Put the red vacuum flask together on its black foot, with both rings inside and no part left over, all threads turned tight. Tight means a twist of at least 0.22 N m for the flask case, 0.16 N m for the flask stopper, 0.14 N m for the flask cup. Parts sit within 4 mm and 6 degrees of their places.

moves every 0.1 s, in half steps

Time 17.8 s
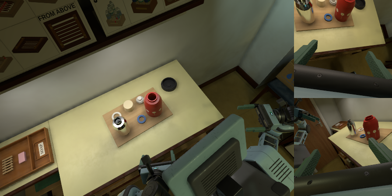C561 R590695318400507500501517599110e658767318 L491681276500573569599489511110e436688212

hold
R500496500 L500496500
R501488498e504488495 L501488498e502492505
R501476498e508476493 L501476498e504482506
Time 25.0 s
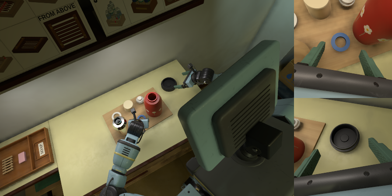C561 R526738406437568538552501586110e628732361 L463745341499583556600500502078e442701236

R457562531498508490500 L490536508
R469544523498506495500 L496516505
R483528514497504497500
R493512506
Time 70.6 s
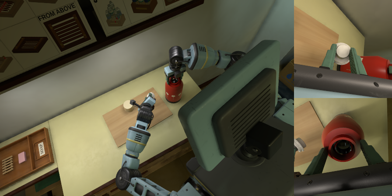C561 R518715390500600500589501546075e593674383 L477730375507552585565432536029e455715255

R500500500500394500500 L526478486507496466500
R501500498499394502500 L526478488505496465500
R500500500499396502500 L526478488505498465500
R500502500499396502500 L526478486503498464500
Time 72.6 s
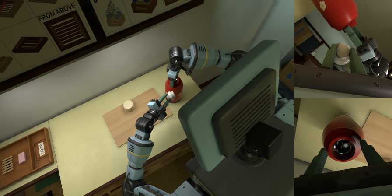C561 R518715390500600500464500407075e594673383 L507706359557518580457424548029e460727245

R500500500500478500500 L509494495498502495500
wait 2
R500500500500500500460
R500500500500500500460
R500500500500500500460
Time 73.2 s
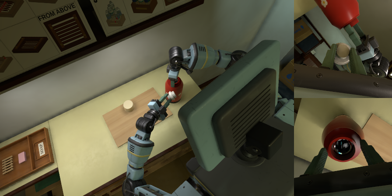C561 R518715390500600500469500405075e594673383 L507705358558518579456425549029e460727245

hold
hold
R500500500500500500460
R500500500500500500490
R500500500500500500490
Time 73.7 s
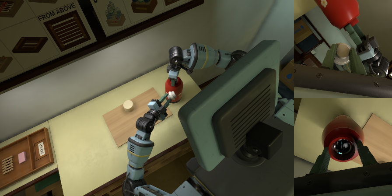C561 R518715390500600500469500405059e594673383 L507705358558518579456424549029e460727245

R500500500500506500490
R500502500500530500500
R500504500500558500500
R500506500500582500500e502496501
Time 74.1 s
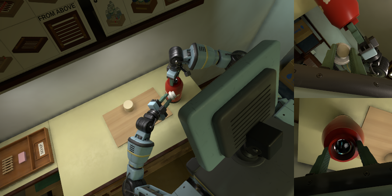C561 R518715390500600500442500418059e594673383 L507705358558518579456424549029e460727245

R500506500500596500500
R500508500501602498500
R500508500501604498500
R500508500501604498500
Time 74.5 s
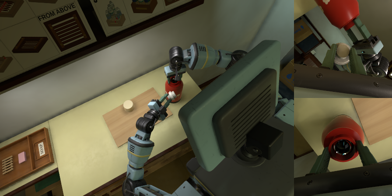C561 R518715390499600500402499482059e594672383 L507705358558518579456424549029e460727245

R500508500501604498500
R500508500499604497500
R500508500499604497500
R500508500500604496500
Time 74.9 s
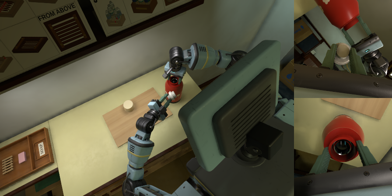C561 R517715390499600500418499557059e594673383 L507705358558518579456424549029e460727245

R502508501500604496500
R502508501499604497500
R502508501499604497500
R502508501497604497500
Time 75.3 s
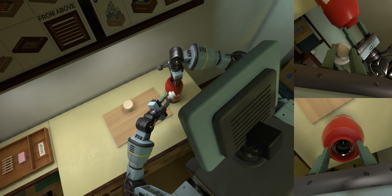C561 R517715390499600501482499598059e594674383 L507705358558518579456424549029e460727245

R502508501497604497500
R502508501497604497500
R502508501497604497500
R503508499499606497500
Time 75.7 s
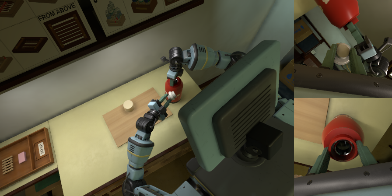C561 R517715390499600500548500588059e594674383 L507705358558518579456424549029e460727245

R503508499499606497500
R502508501498604499500e502500501
R502508501498604499500
R502508501498604499500
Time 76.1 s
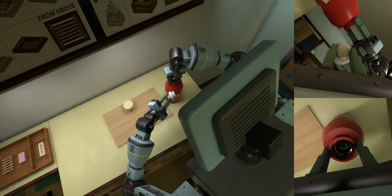C561 R517716390499600500598500518059e594674383 L507705358558518579456424549029e460727245

R502508501498604499500
R502508501499604497500
R502508501499604497500
R502508501499604497500
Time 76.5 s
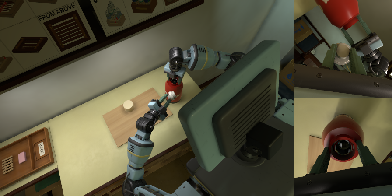C561 R517716390499600500582501443059e593675383 L507705358558518579456424549029e460727245

R502508501499602497500
R502508501499590497500
R502508501499572497500
R502508501499542497500
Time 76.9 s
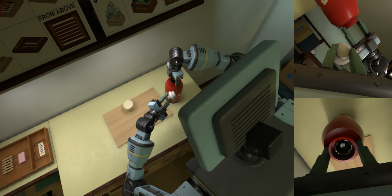C561 R517716390499600500535501406059e593676383 L507705358558518579456424549029e460727245

hold
hold
hold
R502504501498502499515
R502502501
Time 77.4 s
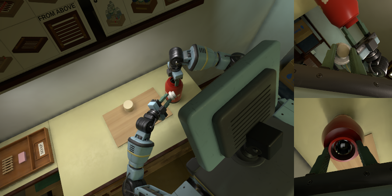C561 R518716390499600500532501405062e594676383 L507705358558518579456424549029e460727245

R500500500
R500498500499494497500
R500498500500466500500
R500500500500436500500
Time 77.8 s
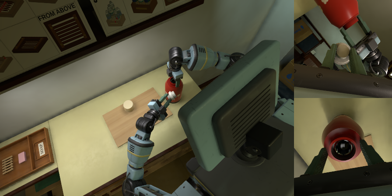C561 R518716390500600500542500409074e593676383 L507705358558518579456424549029e460727245

R500500500500414500500
R501500498499400502500
R501500498499394502500
R500502500500392500500
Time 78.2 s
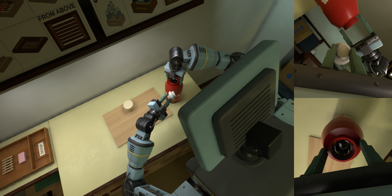C561 R518716390500600500591500459074e594676383 L507705358558518579456424549029e460727245

R497502501500392500500
R500500500499394502500
R500498500499394502500
R500500500499394502500 L500500500
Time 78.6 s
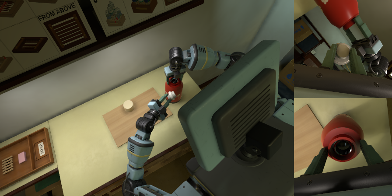C561 R518716390500600500592500538074e594675383 L507705358558518579456424549029e460727245

R500500500500394500500
R500500500500392500500
R500500500499392502500
R500500500499394502500
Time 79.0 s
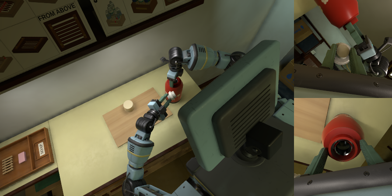C561 R517716390500600500536500593074e593675383 L507705358558518579456424549029e460727245

R500500500500394500500
R500500500500394500500
R500500500497394501500
R500500500497398501500
